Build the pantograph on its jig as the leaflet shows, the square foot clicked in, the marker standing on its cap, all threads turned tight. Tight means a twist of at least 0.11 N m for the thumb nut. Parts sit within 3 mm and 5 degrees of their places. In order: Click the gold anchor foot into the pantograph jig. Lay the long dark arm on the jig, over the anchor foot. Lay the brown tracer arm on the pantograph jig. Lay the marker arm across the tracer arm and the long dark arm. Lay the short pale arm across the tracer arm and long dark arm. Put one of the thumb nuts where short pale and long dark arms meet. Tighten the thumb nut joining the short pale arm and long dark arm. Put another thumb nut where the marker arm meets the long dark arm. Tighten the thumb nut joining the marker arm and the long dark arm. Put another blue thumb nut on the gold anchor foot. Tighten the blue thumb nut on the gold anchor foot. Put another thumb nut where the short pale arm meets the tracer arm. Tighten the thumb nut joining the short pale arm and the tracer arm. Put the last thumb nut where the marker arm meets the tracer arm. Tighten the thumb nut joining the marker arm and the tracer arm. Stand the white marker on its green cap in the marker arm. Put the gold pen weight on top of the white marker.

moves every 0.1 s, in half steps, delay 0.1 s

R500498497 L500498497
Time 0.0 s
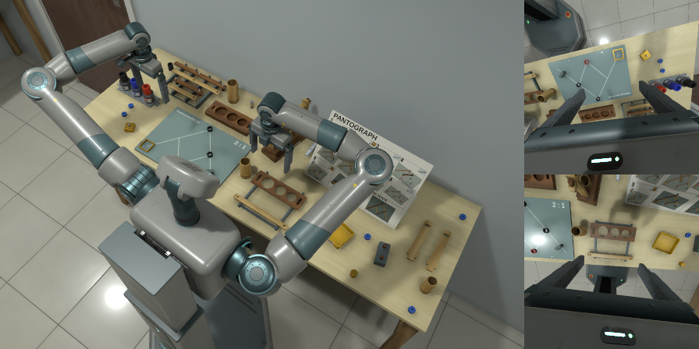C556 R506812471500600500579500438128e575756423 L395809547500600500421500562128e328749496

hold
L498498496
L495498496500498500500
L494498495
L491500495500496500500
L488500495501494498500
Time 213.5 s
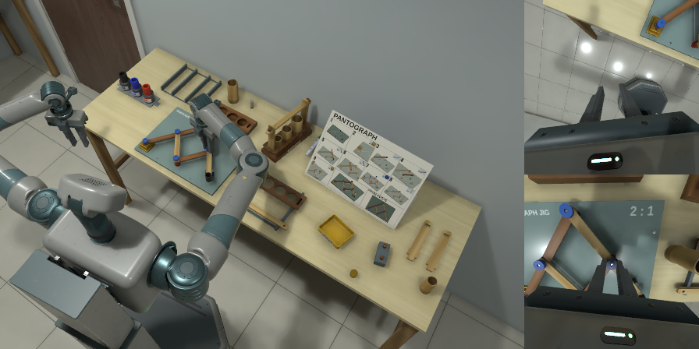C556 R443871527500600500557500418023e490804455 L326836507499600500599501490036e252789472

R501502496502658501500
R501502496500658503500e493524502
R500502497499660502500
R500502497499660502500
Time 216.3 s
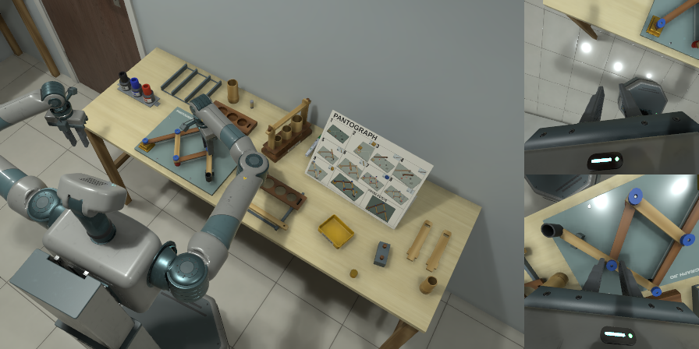C556 R444871527500600500436500577034e491804455 L326836507499600500599501490036e252789472

R501498498502344501500
R500498497500342500500
R500498497500342500500
R500498497500342500500
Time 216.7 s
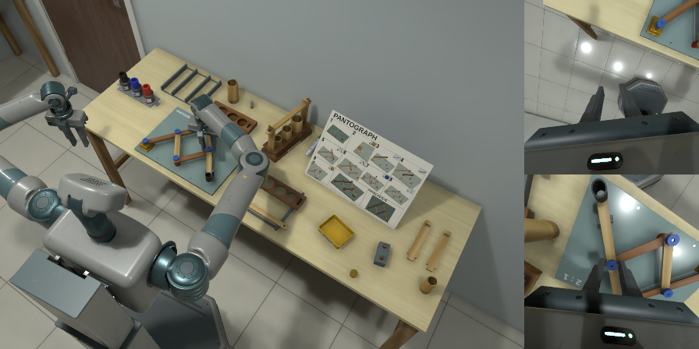C556 R444871527500600500400500502034e491802455 L326836507499600500599501490036e252789472

R500498497500344500500
R500498497500344500500
R501498496500344500500
R500498497500342500500
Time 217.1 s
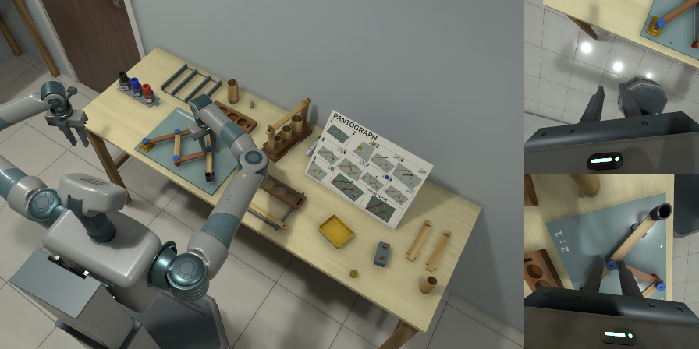C556 R443871527500600500432500426034e491801456 L326836507499600500599501490036e252789472

R501496498502342501500
R501496498502342501500
R501496498500344500500
R501498496500344500500
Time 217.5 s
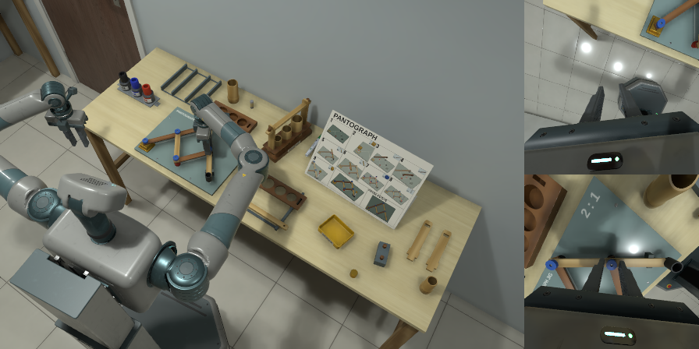C556 R444871527500600500511500401034e491800455 L326836507499600500599501490036e252789472

R500498497500344500500
R501498496500344500500
R503498497501344498500
R503498497501342498500
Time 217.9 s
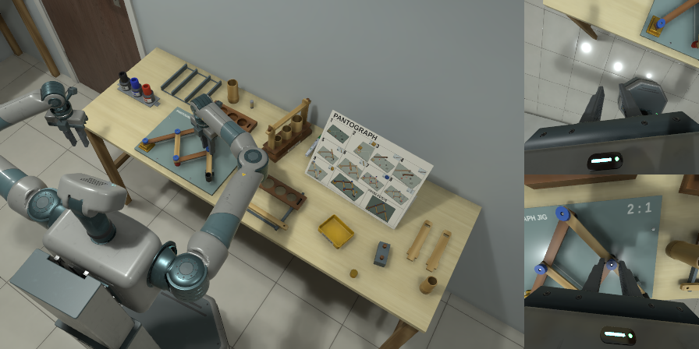C556 R443871527500600500582500443034e491799456 L326836507499600500599501490036e252789472

R501498498500350500500
R500498497500390500500
R500498497500436500500
R500498497
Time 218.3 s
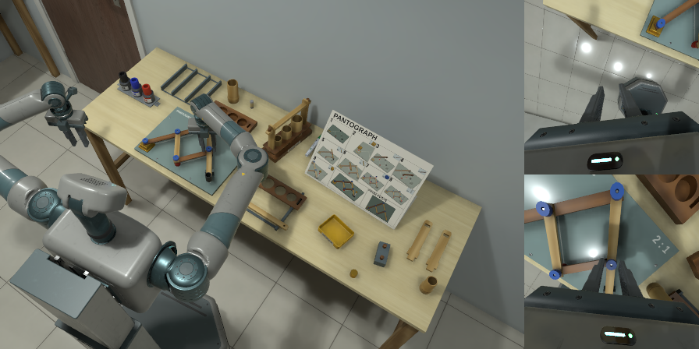C556 R443871527500600500600500506034e491799456 L326836507499600500599501490036e252789472

hold
hold
hold
R500498497502500501478
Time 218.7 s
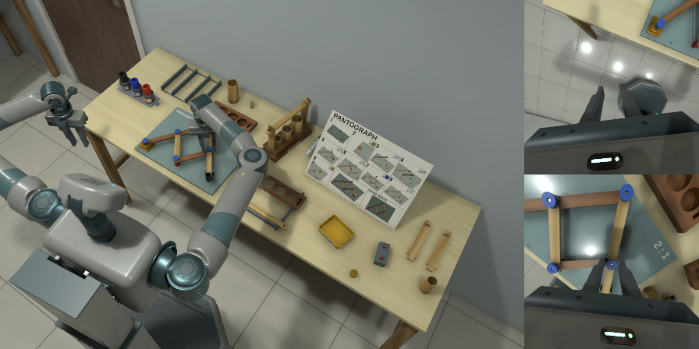C556 R444871527500600500600500510034e491799456 L326836507499600500599501490036e252789472

hold
hold
hold
R501498498500526500500
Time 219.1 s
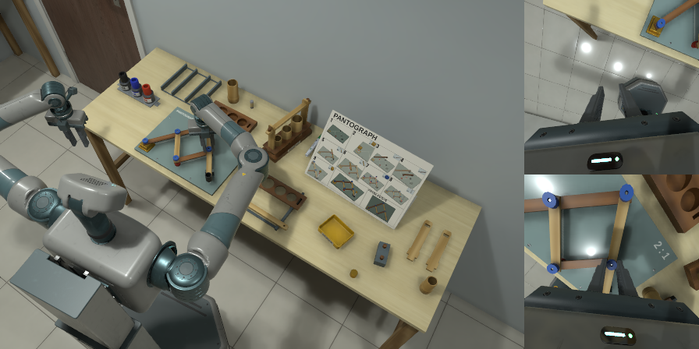C556 R443871527500600500600500510024e491799455 L326836507499600500599501490036e252789472

R501498498500572500500
R501498498499616502500
R500498497499642502500
R500498497500652500500
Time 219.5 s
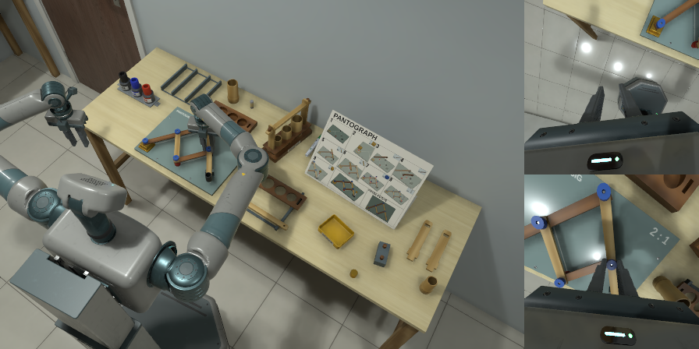C556 R444871527500600500593500462024e491799456 L326836507499600500599501490036e252789472

R500498497500656500500
R501498496500656500500
R501498496500656500500
R503498497500656500500
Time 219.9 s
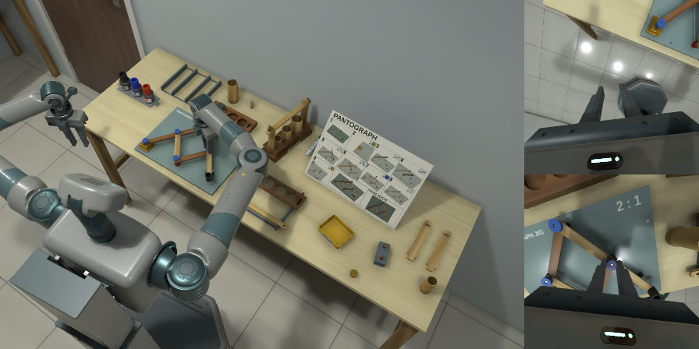C556 R443871527500600500533500406024e491799456 L326836507499600500599501490036e252789472

R501498496500658500500
R500498497500658500500
R500498497500658500500
R501498496500656500500
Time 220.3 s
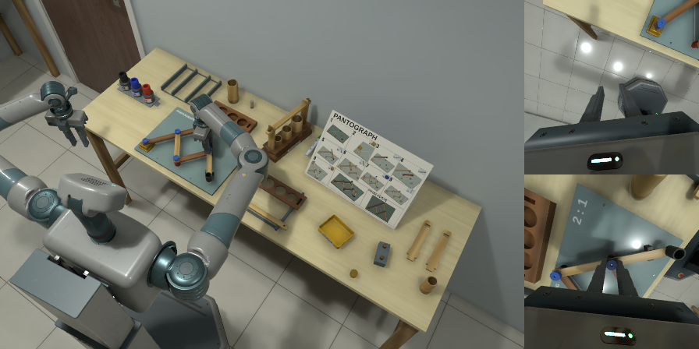C556 R443871527500600500451500413024e491800456 L326836507499600500599501490036e252789472

R501498496500656500500
R501498496500656500500e493518502
R501498496499658502500
R501498496499658502500
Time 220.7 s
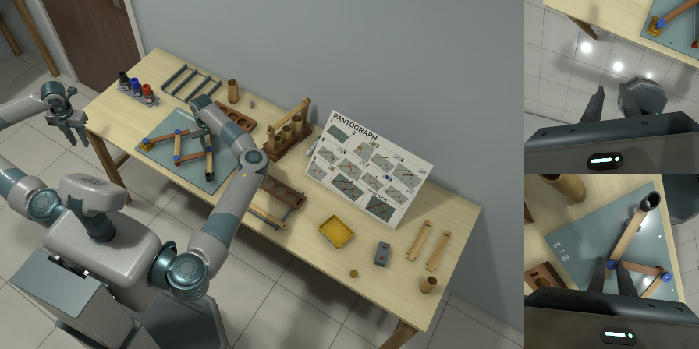C556 R444871527500600500402500480024e491802455 L326836507499600500599501490036e252789472

R500500497499658502500
R500498497500656500500
R500498497500646500500
R500498497500630500500
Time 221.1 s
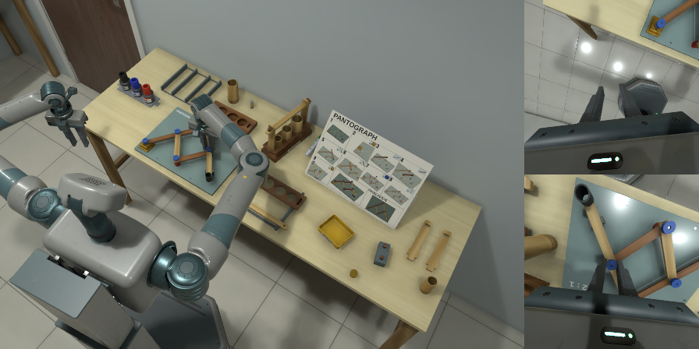C556 R444871527500600500420500560024e491803455 L326836507499600500599501490036e252789472

R500498497499604502500
R500498497499576502511
R500498497500548500500
R500498497500526500500
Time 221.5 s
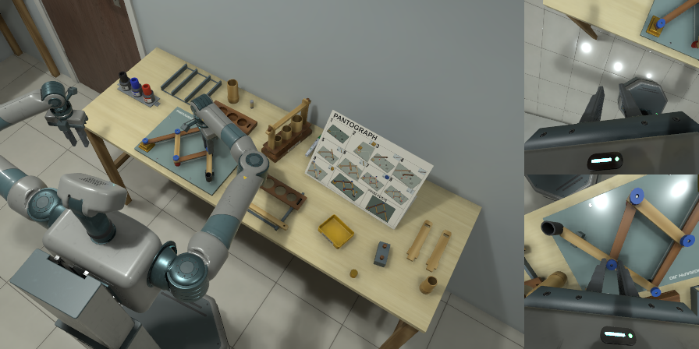C556 R443871527500600500458500591035e491804455 L326836507499600500599501490036e252789472

hold
hold
R501498496500472500500
R501498496500424500500
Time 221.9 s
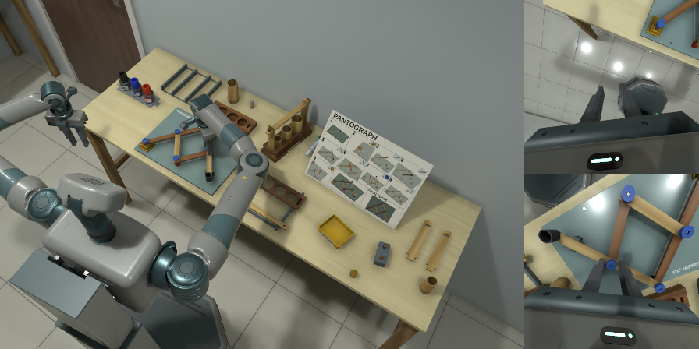C556 R443871527500600500460500592035e491804455 L326836507499600500599501490036e252789472

R501498496500382500500
R501498498502356501500
R501498498502348501500
R501498498502346501500
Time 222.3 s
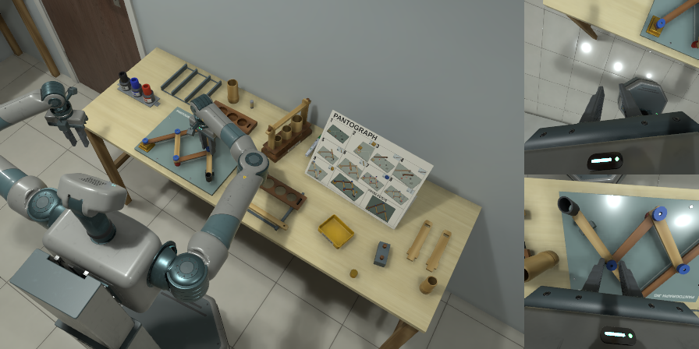C556 R443871527500600500411500546035e491803455 L326836507499600500599501490036e252789472

R501498498501344498500
R500498497501344498500
R500498497500344500500
R501498496500344500500
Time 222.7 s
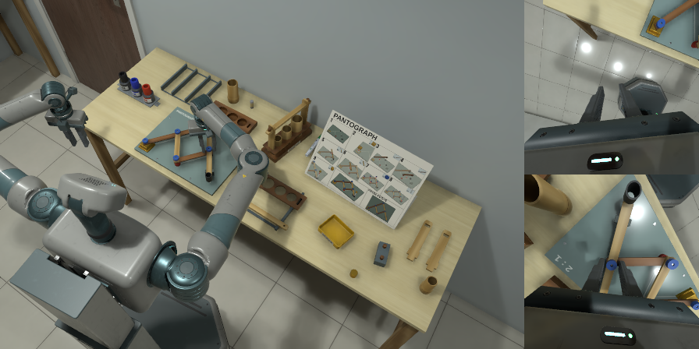C556 R443871527500600500407500463035e491802456 L326836507499600500599501490036e252789472

R501498496500344500500
R501498496502344501500
R501496498502344501500
R501496498500344500500
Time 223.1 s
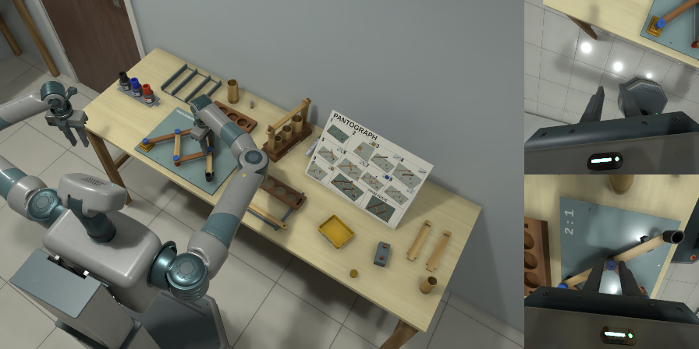C556 R444872527500600500466500406035e491801455 L326836507499600500599501490036e252789472

R501496498500344500500
R500498497500344500500
R500498497500344500500
R500498497500344500500
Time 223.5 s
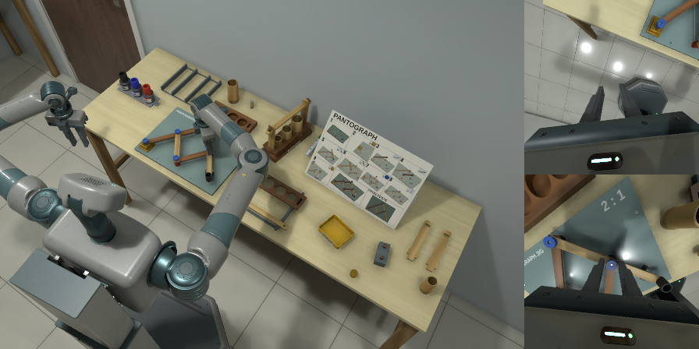C556 R443871527500600500548500412035e491800456 L326836507499600500599501490036e252789472

R500498497500344500500
R500498497500346500500
R501498498502346501500
R503498497502346501500
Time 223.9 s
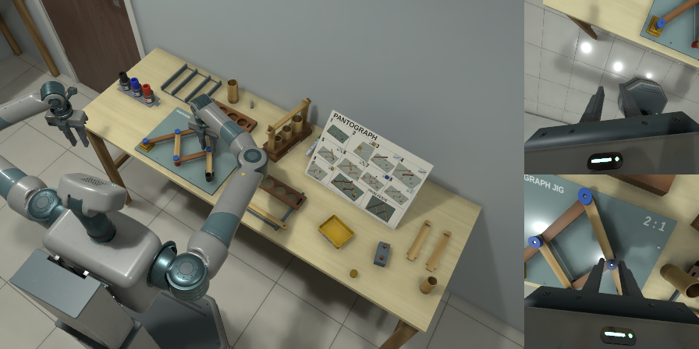C556 R443871527500600500597500477035e491799456 L326836507499600500599501490036e252789472

R503498497503374500500
R501498496501418498500
R500498497
hold
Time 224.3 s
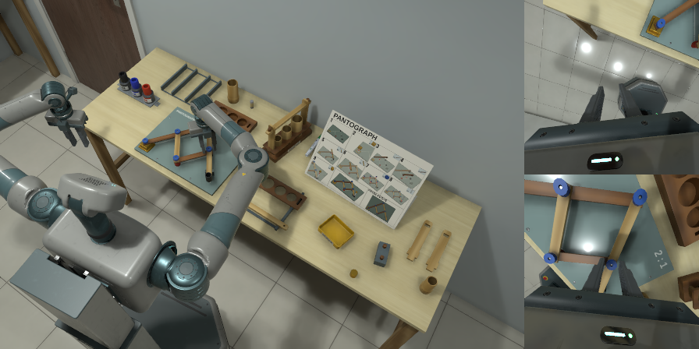C556 R444871527500600500595500532035e491799456 L326836507499600500599501490036e252789472

hold
hold
R501498498500500500478
hold
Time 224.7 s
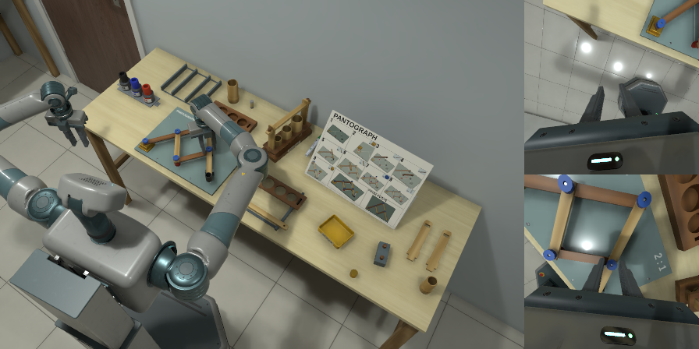C556 R444871527500600500594500534023e491799456 L326836507499600500599501490036e252789472

hold
hold
R501498496502512501500
R501498496502552501500
R501498496500598500500
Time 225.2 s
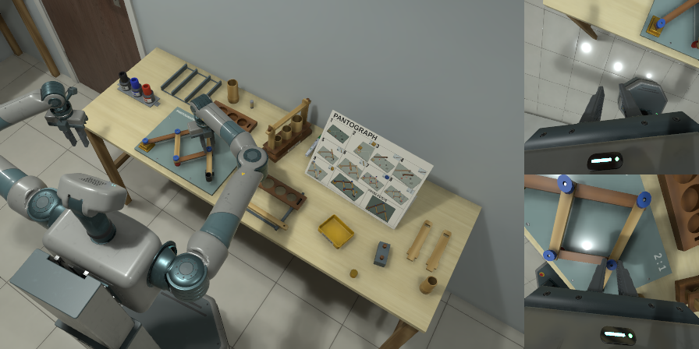C556 R444871527500600500595500531023e491799456 L326836507499600500599501490036e252789472

R500498497499634502500
R500498497499650502500
R500498497500654500500
R500498497500656500500
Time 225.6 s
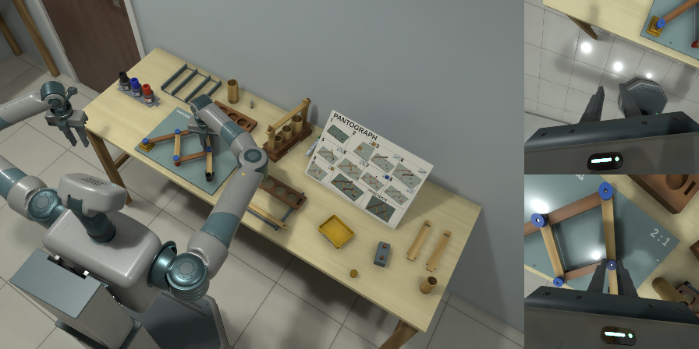C556 R444871527500600500593500464023e491799456 L326836507499600500599501490036e252789472

R500498497500656500500
R500498497500658500500
R500498497500658500500
R500498497502658501500
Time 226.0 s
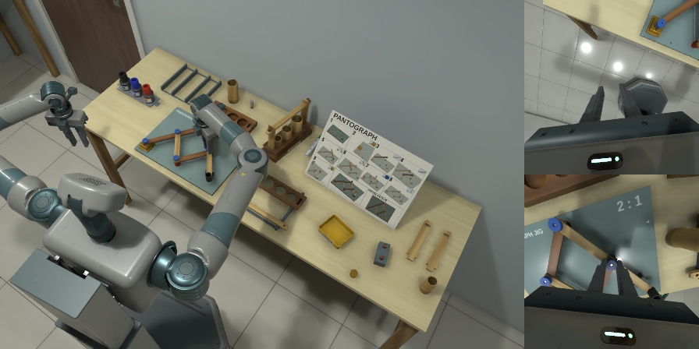C556 R443872527500600500534500406023e491799456 L326836507499600500599501490036e252789472

R501498496502656501500
R501498496500656500500
R501498496499656502500
R501498496499658502500
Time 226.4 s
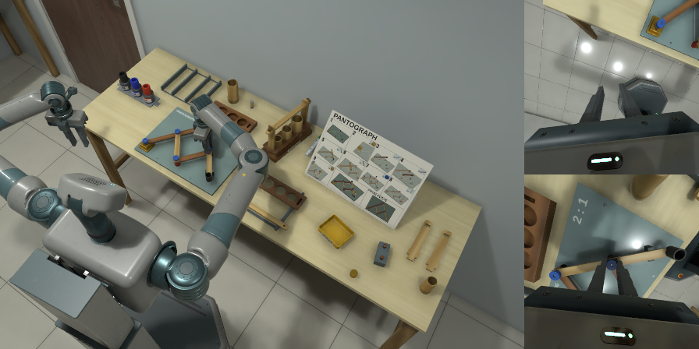C556 R443872527500600500452500412023e491800455 L326836507499600500599501490036e252789472

R501498496500658500500e492518503
R501498496500658500500
R500498497499658502500
R500498497499658502500
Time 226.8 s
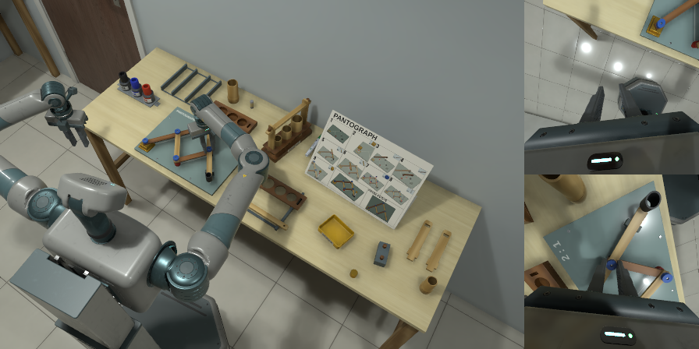C556 R444872527500600501402500479023e491802455 L326836507499600500599501490036e252789471

R500498497499656502500
R500498497500656500500
R500498497500652500500
R500498497500640500500
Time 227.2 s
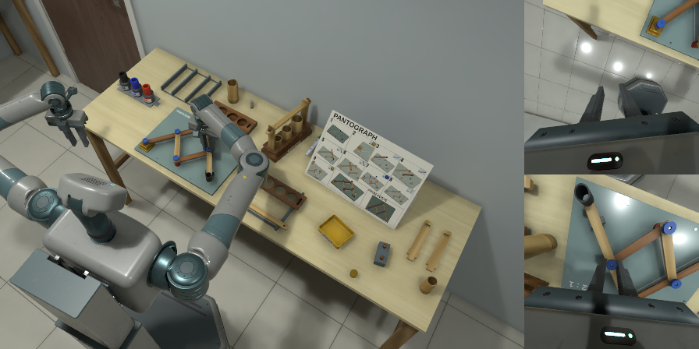C556 R444872527500600500420500560023e491804455 L326836507499600500599501490036e252789472

R500498497499620502500
R500498497499590502500
R501498496500562500511
R501498496500536500500
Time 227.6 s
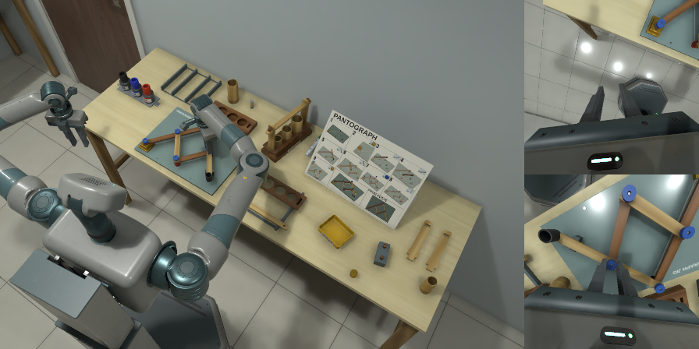C556 R444872527500600500471500596023e491805455 L326836507499600500599501490036e252789472

hold
hold
R501498498500490500500
R501498498500450500500
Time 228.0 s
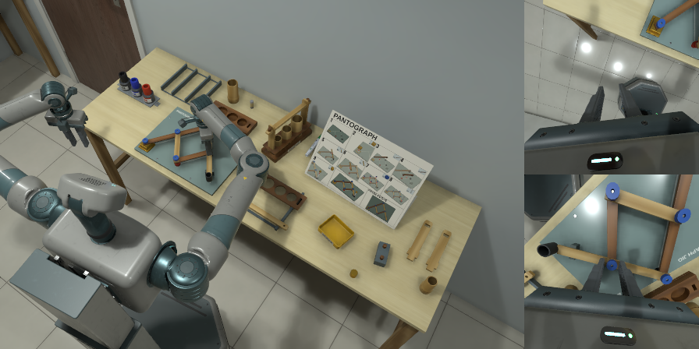C556 R443872527500600500482500598034e491805455 L326836507499600500599501490036e252789472

R500498497500404500500
R500498497502370501500
R500498497502354501500
R501496498502350501500
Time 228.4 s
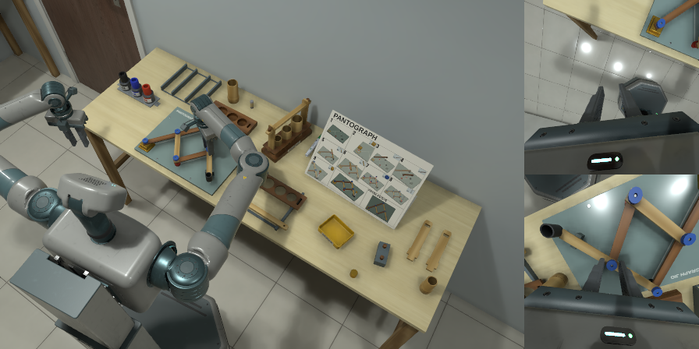C556 R443872527500600500438500578034e491804455 L326836507499600500599501490036e252789472

R501496498500348500500
R501498498501348498500
R500498497501346498500
R501498496502346501500
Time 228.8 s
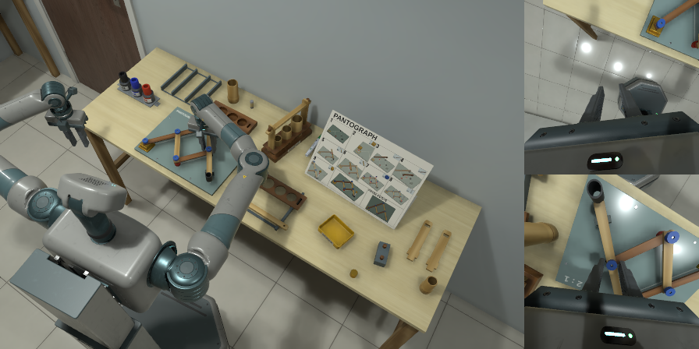C556 R444872527500600500400500507034e491802455 L326836507499600500599501490036e252789472

R501498496500346500500
R503498497500348500500
R500498497500348500500
R500498497500348500500
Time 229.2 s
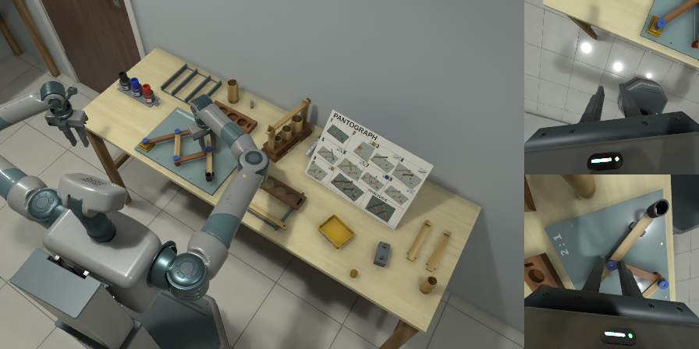C556 R444872527500600500428500431034e491801455 L326836507499600500599501490036e252789472

R500498497502346501500
R501496498502346501500
R501496498500348500500
R501496498500348500500
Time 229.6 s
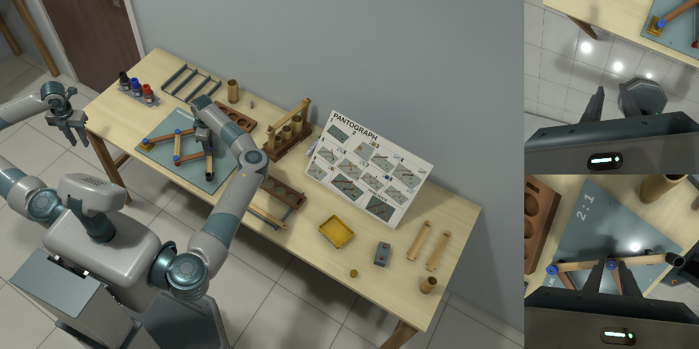C556 R443872527500600500503500400034e491800455 L326836507499600500599501490036e252789472

R500498497500348500500
R501498496500346500500
R501498496501346498500
R501498496501358498500
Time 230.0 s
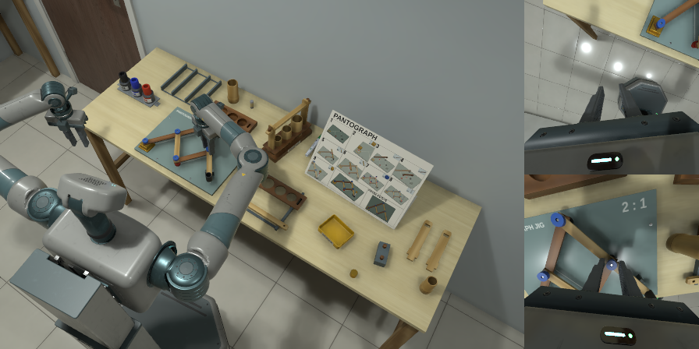C556 R443872527500600500575500434034e491799456 L326836507499600500599501490036e252789472

R500498497500398500500
hold
hold
R501498498
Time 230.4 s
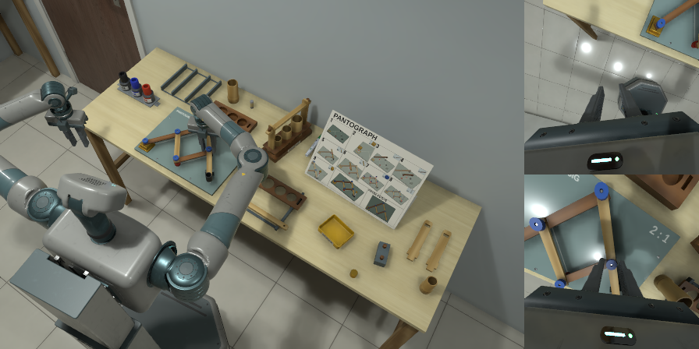C556 R443872527500600500598500483034e491799456 L326836507499600500599501490036e252789472

R501498498502498501500
hold
hold
R501498496500500500478
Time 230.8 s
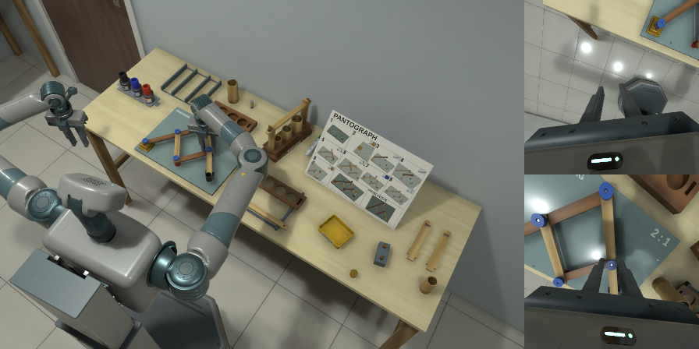C556 R444872527500600500599500484034e491799456 L326836507499600500599501490036e252789472

hold
hold
R500498497
hold
R500498497500530500500
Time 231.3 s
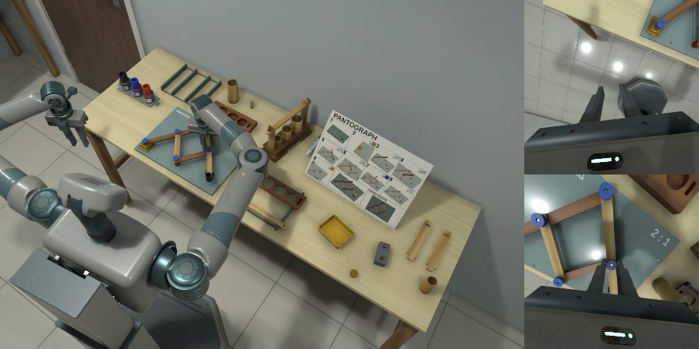C556 R444872527500600500599500484023e491799456 L326836507499600500599501490036e252789472

R500498497500576500500
R500498497500618500500
R500498497500644500500
R500498497500652500500
